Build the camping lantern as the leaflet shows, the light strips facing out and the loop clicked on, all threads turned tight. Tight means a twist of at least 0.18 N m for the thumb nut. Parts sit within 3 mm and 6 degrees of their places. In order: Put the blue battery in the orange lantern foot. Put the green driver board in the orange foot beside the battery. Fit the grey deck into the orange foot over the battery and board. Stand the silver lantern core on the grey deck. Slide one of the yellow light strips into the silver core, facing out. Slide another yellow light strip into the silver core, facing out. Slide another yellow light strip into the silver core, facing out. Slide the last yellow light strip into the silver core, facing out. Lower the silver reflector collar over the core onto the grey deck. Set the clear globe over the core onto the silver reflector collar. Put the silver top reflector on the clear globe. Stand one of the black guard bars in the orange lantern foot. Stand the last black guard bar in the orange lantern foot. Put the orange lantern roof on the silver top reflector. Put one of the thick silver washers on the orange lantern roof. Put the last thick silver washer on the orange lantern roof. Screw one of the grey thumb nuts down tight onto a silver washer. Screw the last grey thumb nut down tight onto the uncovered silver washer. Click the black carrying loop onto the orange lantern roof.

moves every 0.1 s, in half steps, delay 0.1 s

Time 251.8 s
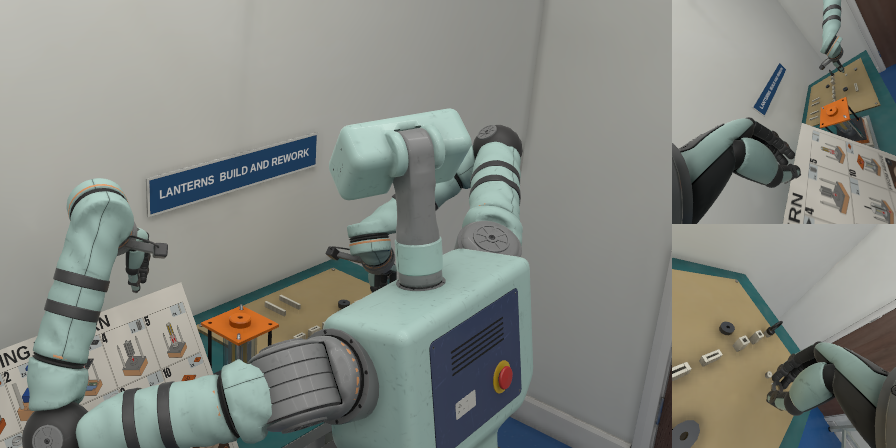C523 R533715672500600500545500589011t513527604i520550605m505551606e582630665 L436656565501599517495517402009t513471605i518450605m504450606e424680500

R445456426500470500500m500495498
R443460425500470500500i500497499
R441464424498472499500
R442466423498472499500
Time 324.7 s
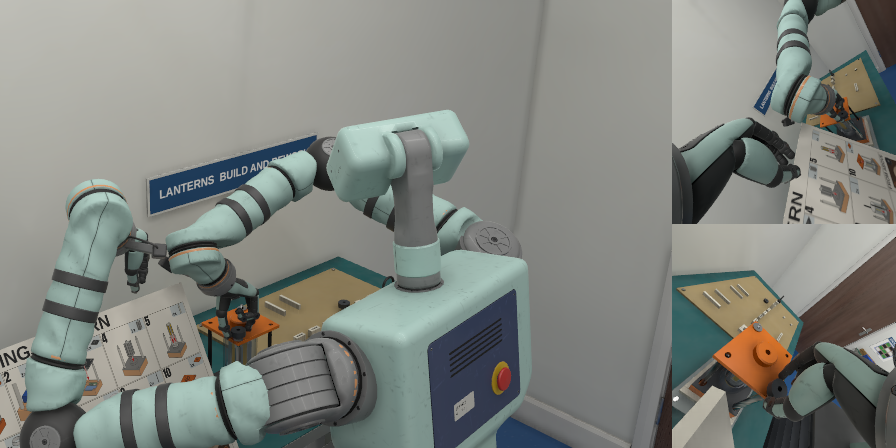C523 R471695601500600500574500568017t513518604i513560605m505536562e507628627 L436656565501598517495517402009t513471605i518450605m504450606e424680500

hold
R503496499
R503496499
hold
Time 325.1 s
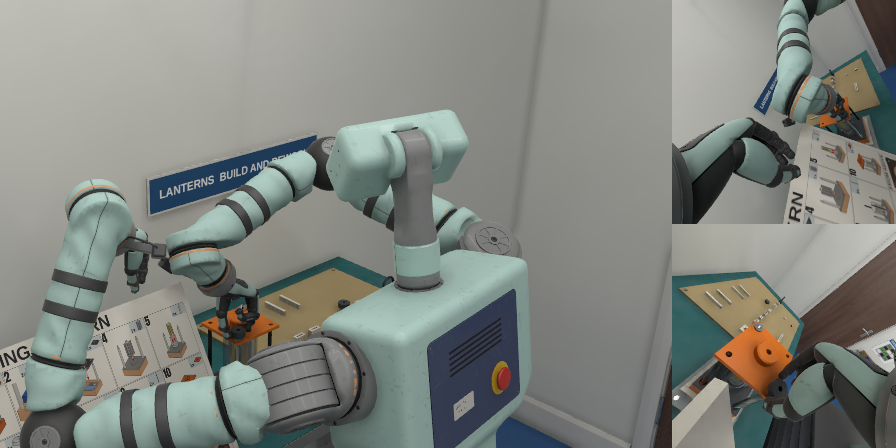C523 R471695601500600500574500568017t513518604i513560605m505536562e507628627 L436657565501598517495517402009t513471605i518450605m504450606e424680500

hold
R504496500499484502500t500502500i500497500
R505494498499470502500t500504500i500495500
R503494497499478502500i500495500
Rt500504500i500494500
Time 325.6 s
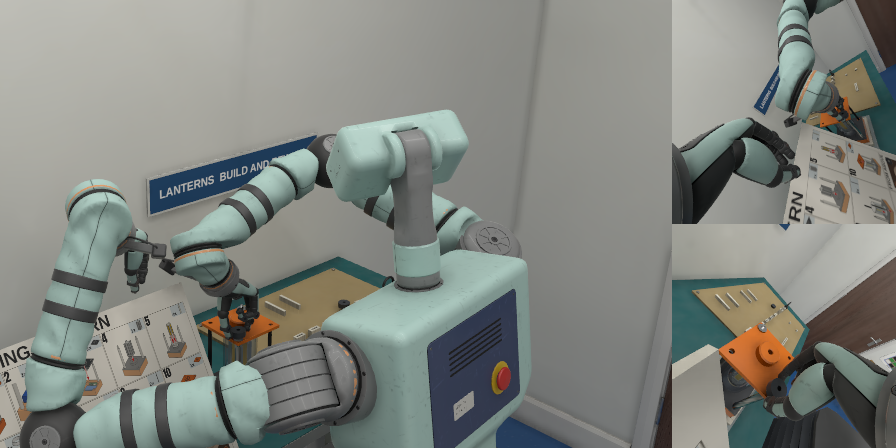C523 R471695601500600500564500577014t513520604i513557606m505536562e508626627 L436657565501598517495517402009t513471605i518450605m504450606e424680500

Rt499500500i500498499
Rt500511497i502487496m500500499
Rt502523492i504476490m500500497
R503498499500504500500t503530488i505470486
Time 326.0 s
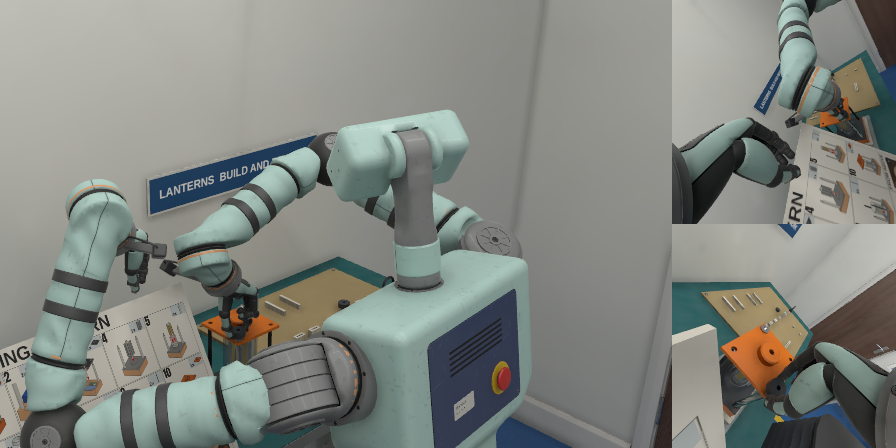C523 R471695601499600500563501578011t513522604i513555605m505536561e508626627 L436657565501599517495517402009t513471605i518450605m504450606e424680500

R503496499500520500500t503529488m500500497
R504496502500536500500t503529488i505470486m500500497
R504498502500542500500
R504498500500544500500t505530487i505471486m500500497
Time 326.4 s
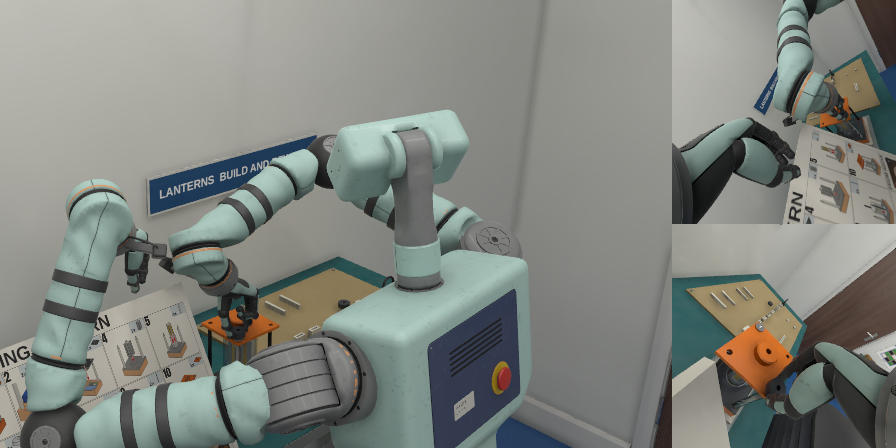C523 R471695601499600500576501564010t512523604i513554605m506537557e507629627 L436657565501598517495517402009t513471605i518450605m504450606e424680500

R504496500500544500500
R504496500500546500500e497532516
R503498499500544500500m500500498
R504498500500544500500
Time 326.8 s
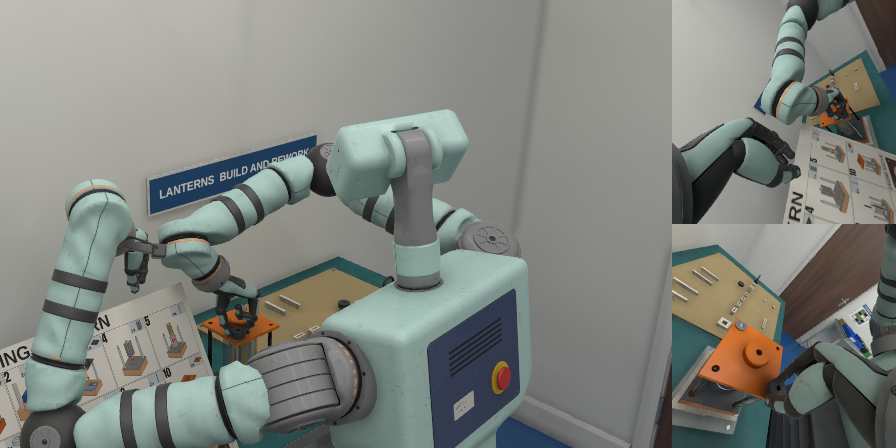C523 R471695601500600500594500535010t513523604i513554605m506537555e507635631 L436656565501598517495517402009t513471605i518450605m504450606e425680500

R504496500500544500500
R502496501500544500500m500501499
R503498499499544502500
R504498500499544502500
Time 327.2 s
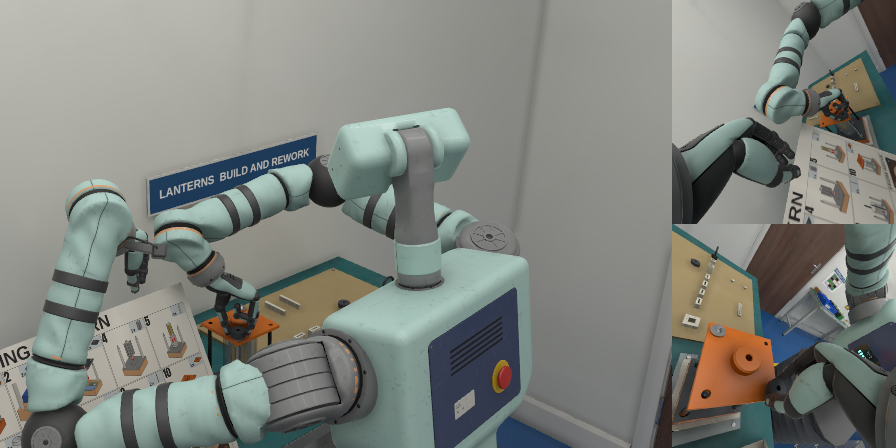C523 R471695601500600500600500502010t513523604i513554605m506537553e508641636 L436657565501598517495517402009t513471605i518450605m504450606e425680500

R504496502500544500500
R503496499500544500500
R503498499500544500500
R504498500500546500500
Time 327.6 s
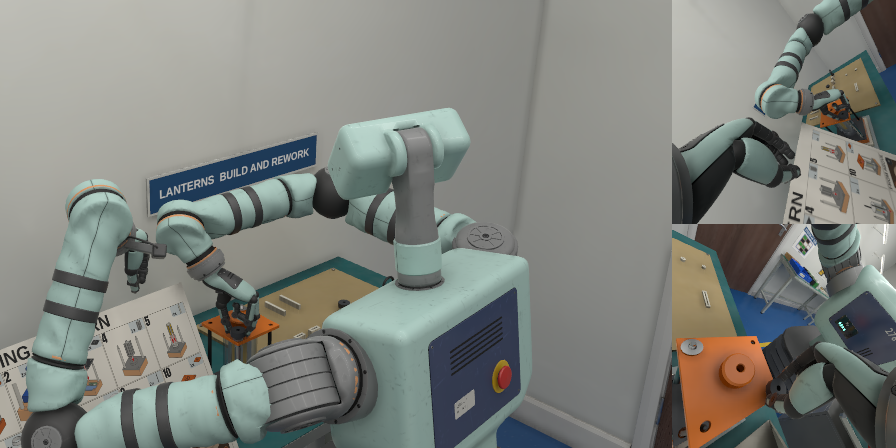C523 R471695600500600501595501468010t512523604i513554605m506538553e511649641 L436657565501598517495517402009t513471605i518450605m504450606e425680500

R504496500500546500500
R504496502500544500500e516546522
R503498499500544500500
R503496499500542500500
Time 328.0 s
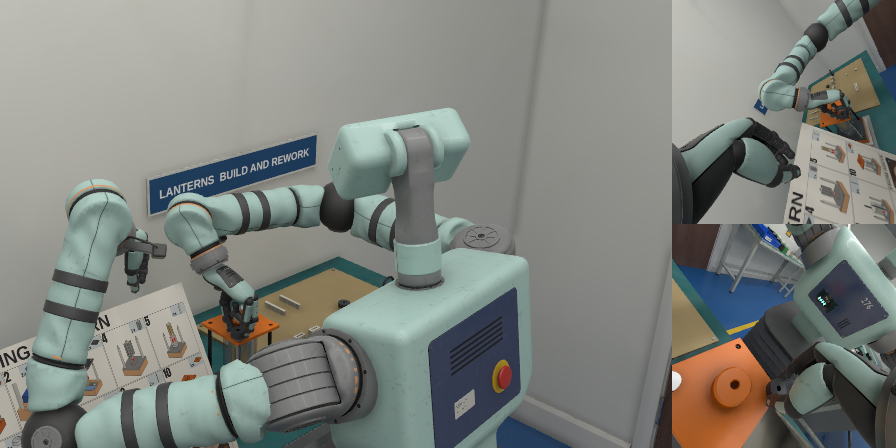C523 R471695601500600501581501441010t511523604i513554605m506538553e514656645 L436657565501598517495517402009t513471605i518450605m504450606e425680500

R504496500500526500500
hold
hold
hold
